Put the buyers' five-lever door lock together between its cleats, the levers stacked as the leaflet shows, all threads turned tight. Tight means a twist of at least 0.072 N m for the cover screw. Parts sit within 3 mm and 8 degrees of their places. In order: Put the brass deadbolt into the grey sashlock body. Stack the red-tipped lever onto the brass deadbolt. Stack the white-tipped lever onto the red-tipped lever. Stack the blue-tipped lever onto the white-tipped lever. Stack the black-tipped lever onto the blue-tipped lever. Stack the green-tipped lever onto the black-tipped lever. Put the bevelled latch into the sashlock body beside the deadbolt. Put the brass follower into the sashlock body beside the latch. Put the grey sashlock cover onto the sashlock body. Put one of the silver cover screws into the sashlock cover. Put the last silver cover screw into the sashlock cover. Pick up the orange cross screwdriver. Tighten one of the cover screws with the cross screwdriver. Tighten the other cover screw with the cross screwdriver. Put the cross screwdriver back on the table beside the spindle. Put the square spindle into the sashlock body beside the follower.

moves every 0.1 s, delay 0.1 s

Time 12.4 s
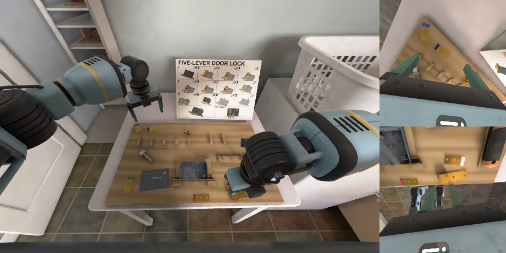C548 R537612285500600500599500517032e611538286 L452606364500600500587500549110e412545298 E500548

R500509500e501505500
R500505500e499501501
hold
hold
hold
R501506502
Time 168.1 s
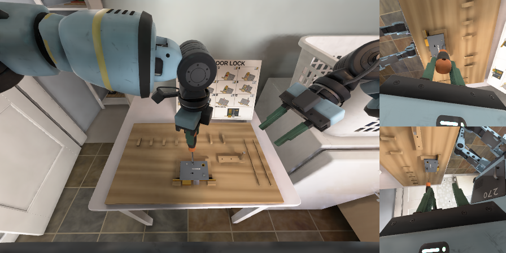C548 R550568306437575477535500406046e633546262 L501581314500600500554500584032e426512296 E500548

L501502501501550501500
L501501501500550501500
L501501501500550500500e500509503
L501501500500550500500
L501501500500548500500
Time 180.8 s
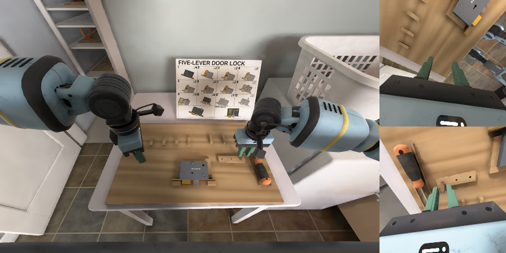C548 R552617321500600500400500499013e616554280 L460593307500600500534500406046e387524284 E500548

hold
hold
hold
R500493500
R500486500
R497481500
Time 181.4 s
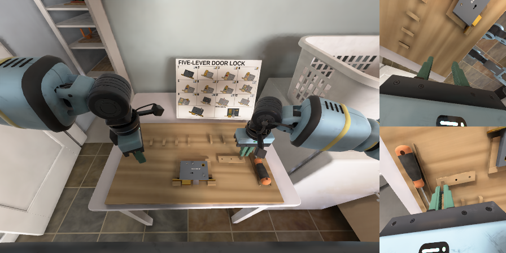C548 R552615321500600500400500499007e616554280 L460593307500600500534500406046e387524284 E500548

R492481499
R477487496
R462495492
R452499490e469501523
R448500489e465502523
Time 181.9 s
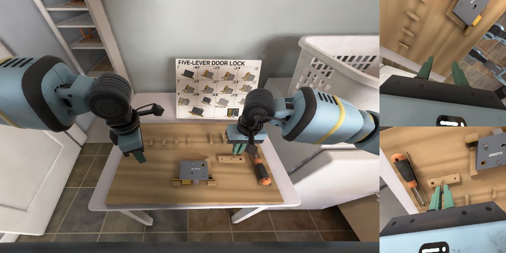C548 R540608319500600500400500499007e611552285 L460593307500600500534500406046e387524284 E500548

R447500489e461503522
R450500489e461503519 L500500500
R460500491
R472500494500501501500
R484503497
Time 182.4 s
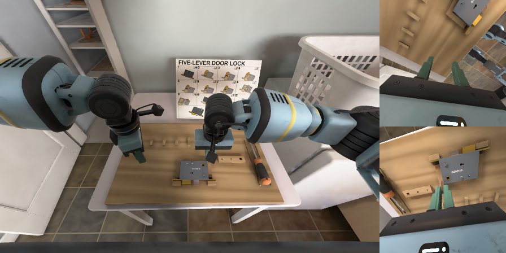C548 R514608313500600500400500500007e589553296 L460593307500600500534500406046e387524284 E500548

R493504499
R499503500
R500501500
hold
hold
R500502500
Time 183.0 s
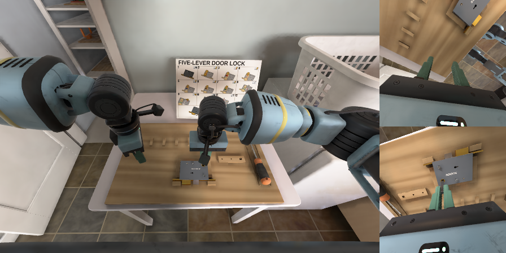C548 R512610313500600500400500500007e588554297 L460593307500600500534500406046e387524284 E500548

R500503500500501500500
R500504500
R500504500500501500500
R500506500
R500507500
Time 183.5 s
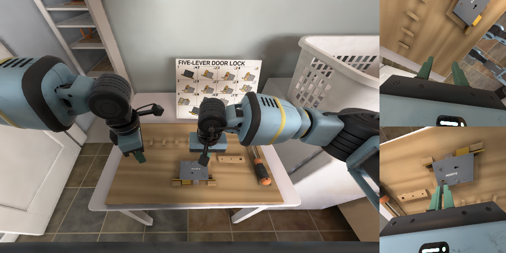C548 R512611313500600500400500501007e588555297 L460593307500600500534500406046e387524284 E500548

R500507500
R499507500
R499507500
R500506501
hold
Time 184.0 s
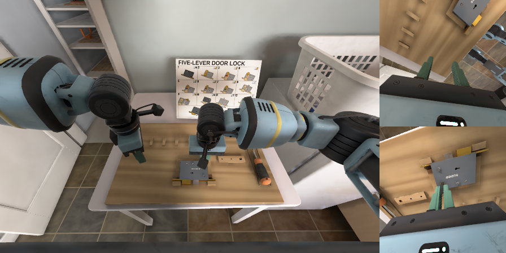C548 R512616313500600500400500501007e587557296 L460593307500600500534500406046e387524284 E500548

R500501500
hold
hold
R500500500500500499513
hold
hold
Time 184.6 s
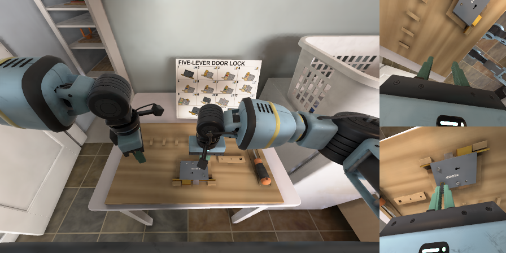C548 R512616313500600500400500501020e587557296 L460593307500600500534500406046e387524284 E500548

hold
R501496500
R500487500
R500477500
R500469500
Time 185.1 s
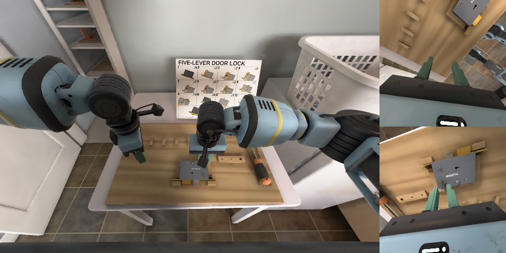C548 R512612313500600500400500501020e587556297 L460593307500600500534500406046e387524284 E500548

R506468498
R516472496
R529479493500500500530
R542484490
R548487487
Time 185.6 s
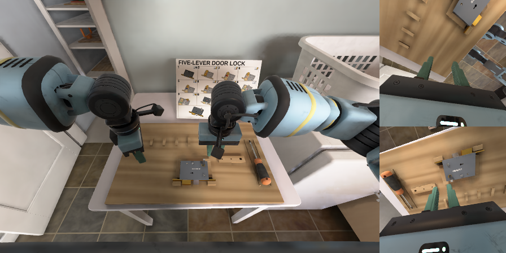C548 R524597310500600500400500501035e599548293 L460593307500600500534500406046e387524284 E500548

R548488487
R541490489
R529493493e527493481
R516496496
R507499499
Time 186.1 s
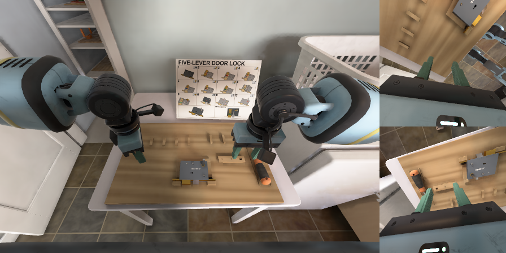C548 R542593305500600500400500501050e614545283 L460593307500600500534500406046e387524284 E500548

hold
hold
hold
hold
hold
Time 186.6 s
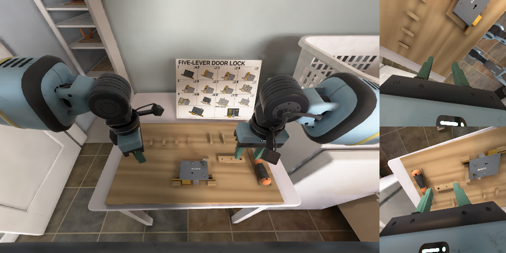C548 R543592305500600500400500501050e616545282 L460593307500600500534500406046e387524284 E500548

hold
hold
hold
hold
hold
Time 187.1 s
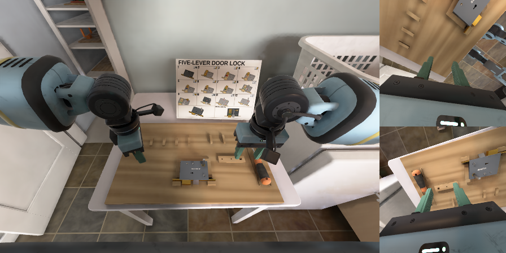C548 R543592305500600500400500501050e616545282 L460593307500600500534500406046e387524284 E500548

done
